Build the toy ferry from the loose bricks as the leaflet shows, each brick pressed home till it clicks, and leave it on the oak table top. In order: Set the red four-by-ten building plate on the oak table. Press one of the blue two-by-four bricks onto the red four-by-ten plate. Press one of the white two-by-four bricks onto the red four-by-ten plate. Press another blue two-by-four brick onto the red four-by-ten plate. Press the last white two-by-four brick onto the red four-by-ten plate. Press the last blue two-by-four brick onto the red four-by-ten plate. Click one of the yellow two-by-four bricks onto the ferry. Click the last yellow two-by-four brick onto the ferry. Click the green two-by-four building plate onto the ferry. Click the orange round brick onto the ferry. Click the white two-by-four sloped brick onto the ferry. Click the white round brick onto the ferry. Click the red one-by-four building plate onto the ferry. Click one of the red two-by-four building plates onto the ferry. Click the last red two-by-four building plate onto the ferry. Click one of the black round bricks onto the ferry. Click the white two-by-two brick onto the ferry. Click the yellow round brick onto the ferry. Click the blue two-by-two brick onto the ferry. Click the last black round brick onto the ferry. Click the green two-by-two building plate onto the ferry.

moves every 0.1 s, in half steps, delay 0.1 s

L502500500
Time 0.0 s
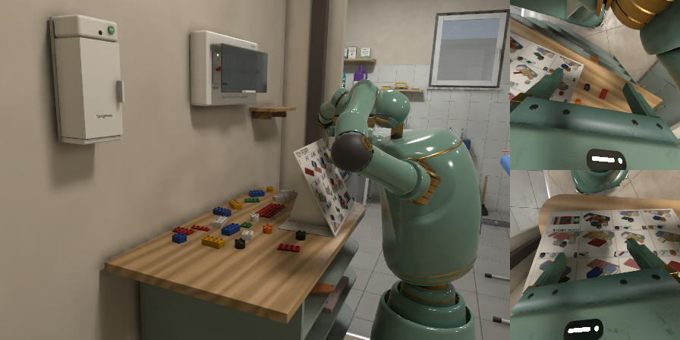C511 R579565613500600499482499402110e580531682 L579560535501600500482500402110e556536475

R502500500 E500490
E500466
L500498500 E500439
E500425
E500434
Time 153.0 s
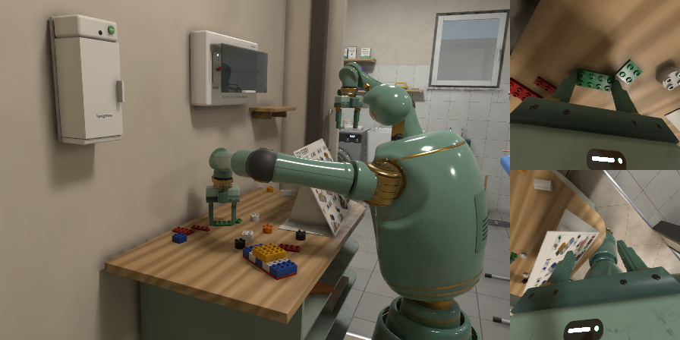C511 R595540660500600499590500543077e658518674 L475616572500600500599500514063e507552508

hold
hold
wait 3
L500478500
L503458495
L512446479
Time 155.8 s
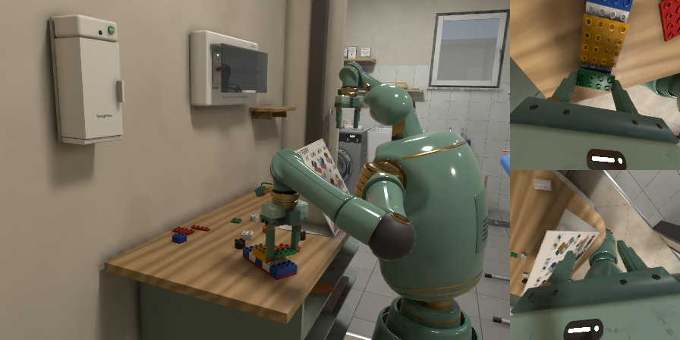C511 R596540660500600500590500543077e658518674 L521605481500600500585500552063e571572434

hold
L500500498500498500500
hold
hold
hold
L502498500
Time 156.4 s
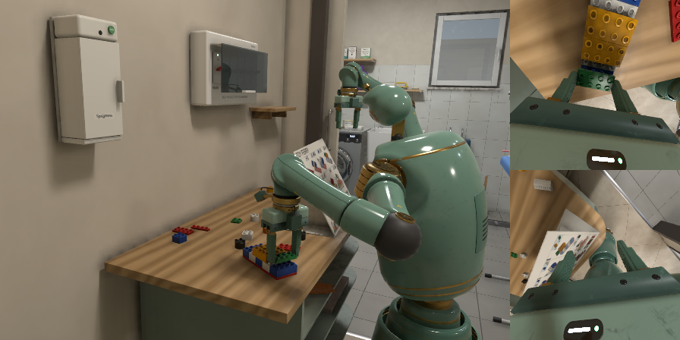C511 R595540660500600500590500543077e658518674 L521606481500600500584500554063e571572434

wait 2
L502508500
L504516501
L502514502
L502508500
L502506500
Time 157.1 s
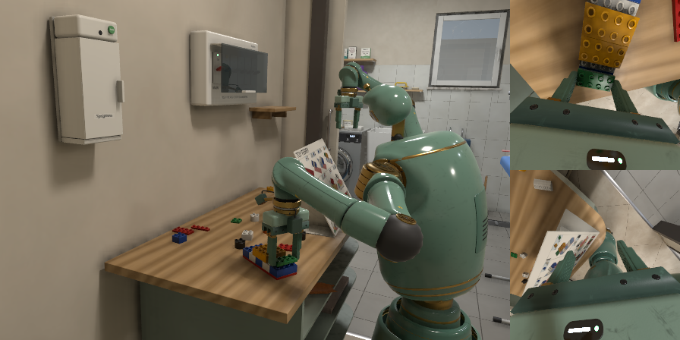C511 R595540660500600500590500543077e658518674 L521608481500600500584500554063e572573434

L500506500
L500506500
L500506500
L500510500
L500514500
hold
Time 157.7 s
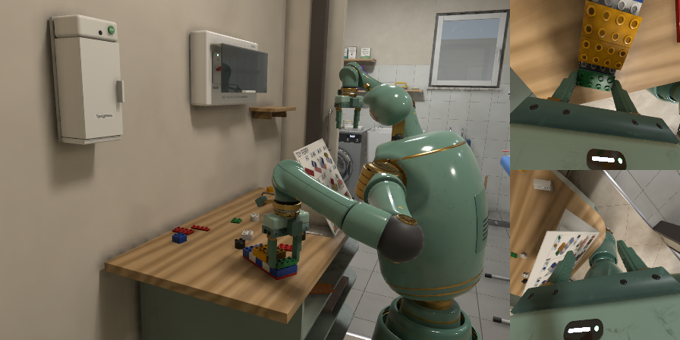C511 R596540660500600499590500543077e658518674 L521609481500600500584500554063e573573434

hold
L500516498
L500520498
L500524498
L500522500
hold
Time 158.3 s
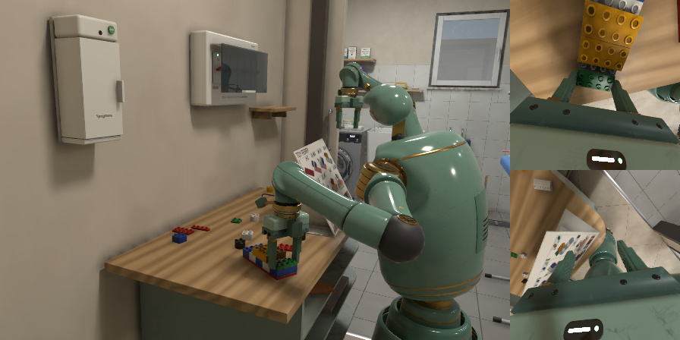C511 R596540660500600499590501543077e658518674 L521610481500600500584500554063e573573434

hold
L500512498
L502502500500500500514
hold
L500500500
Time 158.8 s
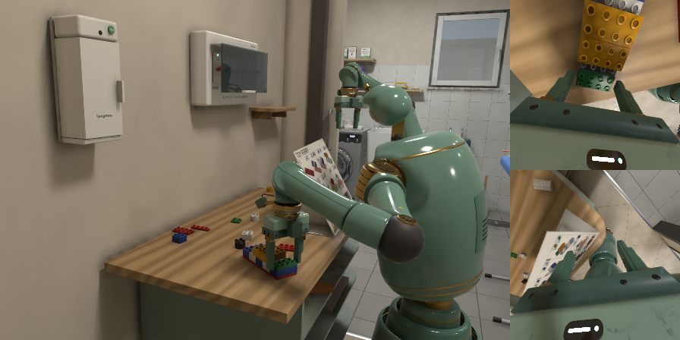C511 R595540660500600500590500543077e658518674 L521611481500600500584500554077e573573434

hold
hold
hold
R492512514500508500500 L502480500
R479528530500516500500 L501462506500500500475e486492501
R464546545500524500500 L496458535500498500500
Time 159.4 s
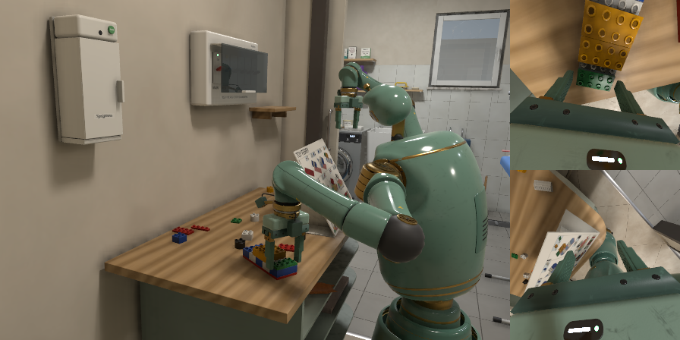C511 R594542662500600499592500540077e657520675 L521607481499600500584500554077e572572434

R453558552500532500500 L492462567500496500500e429478513
R443566553500536500500 L490474587500496498500
R436570549500534502504 L490488598502496498500
R432574537500520502500 L490496601502496500500
R428574530 L490498601
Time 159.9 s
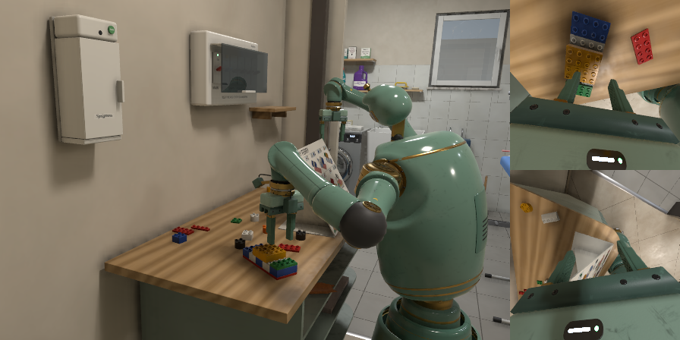C511 R580559675500600499599500512081e646530680 L519600502500600500582500557052e547566442

R425574522 L491498603502496500500
R421572513502500502500 L488498602
R420572505 L488496602502496502500
R421572501 L490498601
R420572499500500502500 L491498603502496500500e433472588
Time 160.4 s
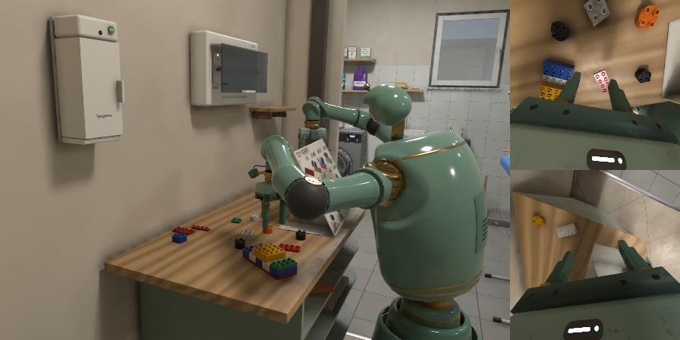C511 R559580679501600500599499511081e627540680 L516600530500600499580501559052e523557462

R420572497 L490500601e443474588
R426574497 L491508593502496500500
R438572497 L493518583
R461558497 L494526556502498502500
R481540497 L497528527502498502500
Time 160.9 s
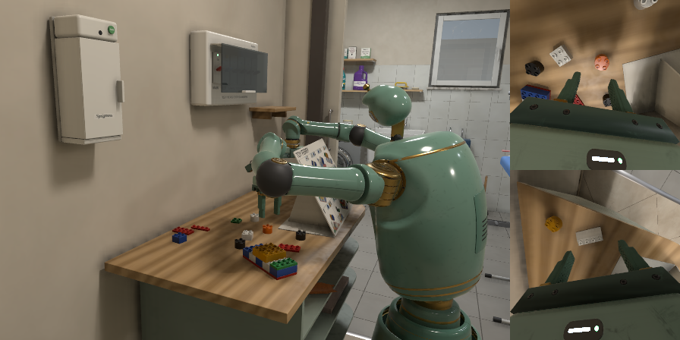C511 R540600679501600499599499511081e611551675 L514602554500600499579500562052e512554484

R493520497 L499516508
hold
L500500500
R502498500
hold
hold
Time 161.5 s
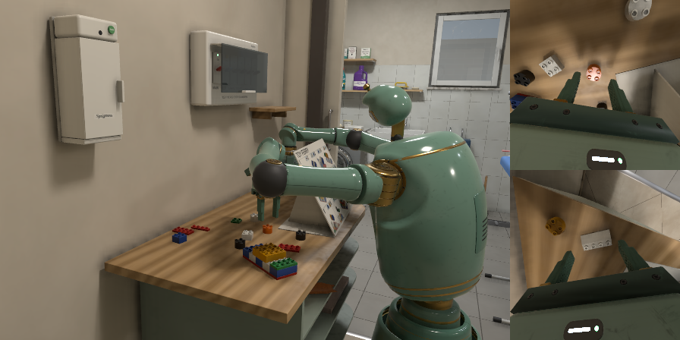C511 R539604679500600500599500511081e611552675 L513605556500600500578500562052e511555485

hold
L501512496502498500500
L501526494
L501530494500498500500
L502530498
L502528500
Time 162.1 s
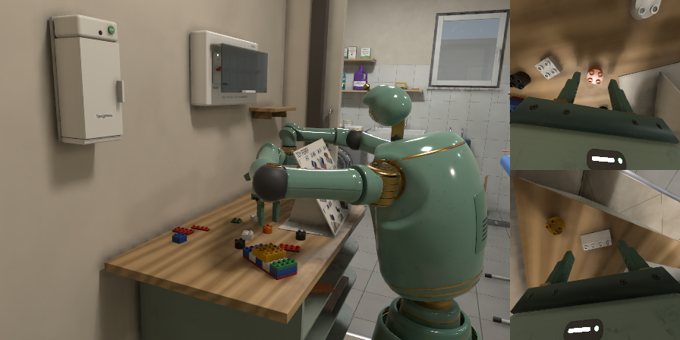C511 R538604679500600500599500511081e611552675 L513611556500600500577500564052e511559483

L502524498
L502512498
L502504500
hold
L500498500500500500460
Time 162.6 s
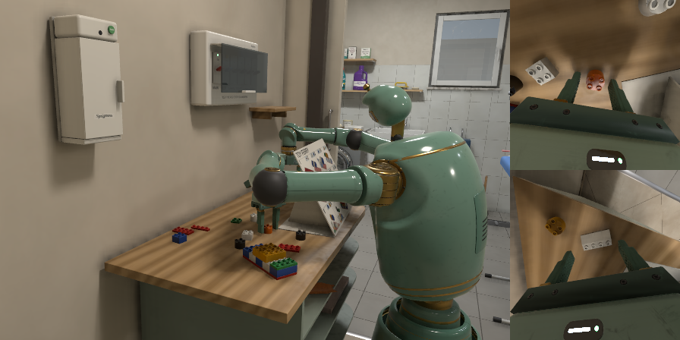C511 R539604679500600500599500511081e611552675 L514615555500600500577500564052e511560483

L500498500500500500460
L502498500500500500460
L502498500500500500490
L500498500500500500490
L500498498500500500490
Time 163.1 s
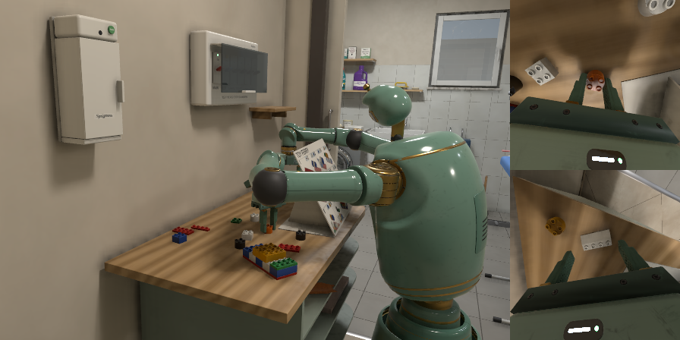C511 R539604679500600500599500511081e611552675 L514615556500600500577500564030e511560484

hold
L502500500
hold
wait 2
L502478500
L501454496
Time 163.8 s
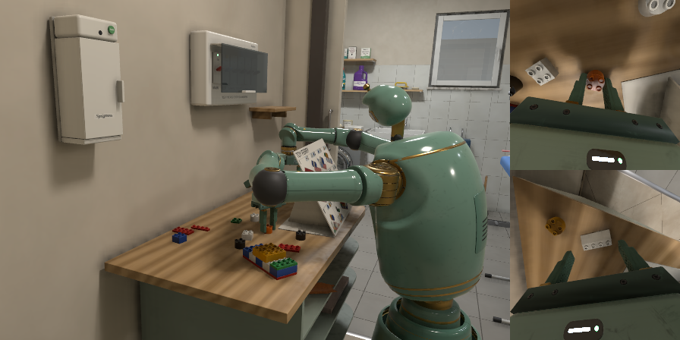C511 R539604679500600500599500511081e611552675 L514615556500600500577500564030e511560483

L499434486500502500500
L495428471
L489446439500504500500
L483468408500506500500
L490484392
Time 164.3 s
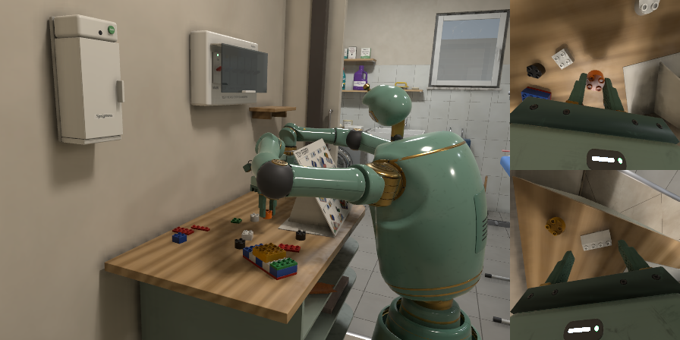C511 R539604679500600500599500511081e611552675 L512599546500600501579499562030e518555471

L500494390498504500500
L508498391496504501500
L516496389496504501500
L522496390498504500500
L526498389
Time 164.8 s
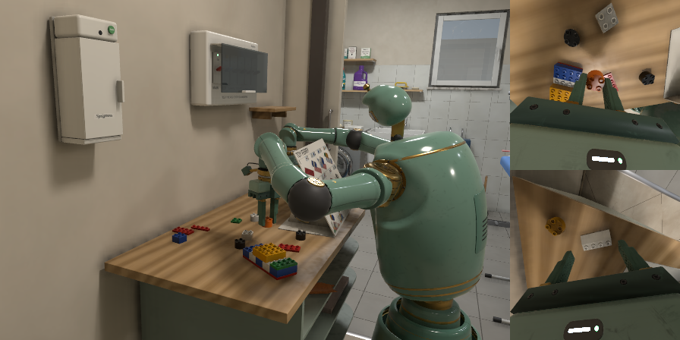C511 R538604679500600500599500511081e611552675 L513597516499600501581500558030e538563448

L527496391498504498500
L529498393498504498500
L528508397498504498500e608504458
L525516406496504501500e604490468
L517524436496504501500e572496483
